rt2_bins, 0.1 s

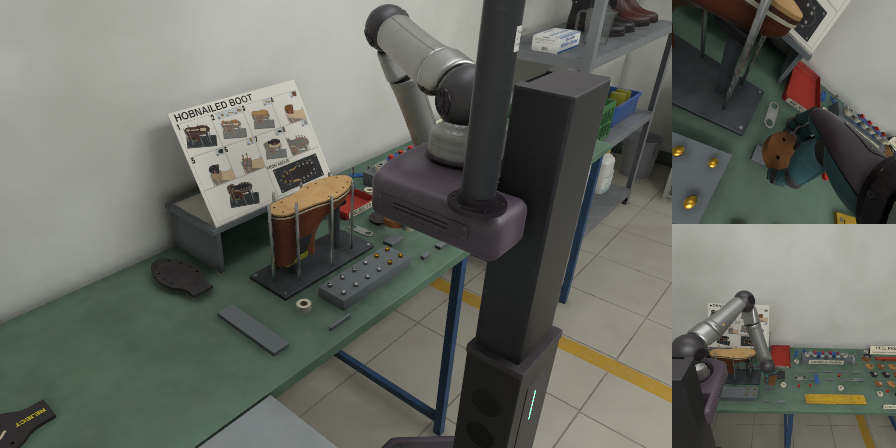R 406 -261 83, 0 0 -100, 99 -11 0, 40, tips 15 9 124, 16 85 126, 6 43 68, -10 40 60, -21 40 55. Base. Camera -424 847 846, 60 -63 -49, -73 -69 0

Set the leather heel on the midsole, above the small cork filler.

0 129 132 147 128 128 130 188 128 128 128 128 128 128 128 128 128 128 128 128 128 128 127 128 128 128
